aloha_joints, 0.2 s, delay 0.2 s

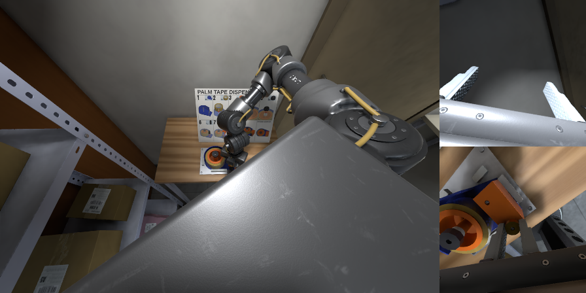R joints 75 38 -122 129 -63 -35 59, 303 -260 80, 0 0 -100, -89 -46 0, 22. L joints 148 -10 -72 51 -39 8 93, 426 -267 1018, 45 -89 -2, -72 -35 -60, 110. Torso joints 919. Base. Head -36 60. Camera 104 -39 748, 41 -29 -87, -59 -81 0
[2.582, -0.177, -1.258, 0.887, -0.687, 0.135, 1.619, 1.00, 1.308, 0.660, -2.136, 2.259, -1.097, -0.608, 1.032, 0.20, 0.919, 0.000, 0.000, 0.000, -0.627, 1.046]

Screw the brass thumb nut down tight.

[2.583, -0.178, -1.258, 0.886, -0.687, 0.136, 1.618, 1.00, 1.295, 0.666, -2.115, 2.260, -1.113, -0.610, 1.521, 0.00, 0.919, 0.000, 0.000, 0.000, -0.626, 1.045]
